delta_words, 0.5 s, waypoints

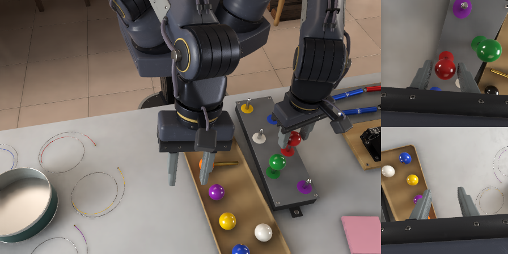R -5 482 256, -11 94 -31, -98 -16 -12, 45. L 229 579 404, 6 100 -1, -92 5 -38, 45. Camera 664, 0 80 60, 100 0 0

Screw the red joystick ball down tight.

R right 0 L away 1 tipnear 4 ccw 65 tipleft 1
